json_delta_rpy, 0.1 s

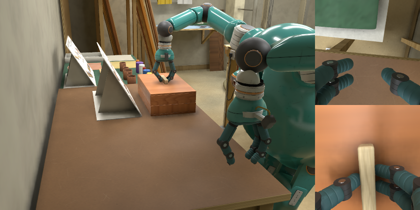R 369 -385 118, 1 -1 -100, -100 -3 -1, 14, tips 0 -16 143, 12 16 145, -12 16 144. L 364 427 151, 0 0 -100, 100 10 0, 36, tips 0 27 145, 12 -26 146, -12 -26 147. Base. Camera 674 993 502, -18 -92 -34, -98 19 0

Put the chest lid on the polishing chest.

{"right": {"grip": 0.48, "thumb": {"thumb_x": 0.0, "thumb_y": -13.1, "thumb_z": -0.5}, "index": {"index_x": 0.0, "index_y": 10.2, "index_z": -0.4}, "middle": {"middle_x": 0.0, "middle_y": 12.4, "middle_z": -0.4}}, "left": {"grip": 0.29}}
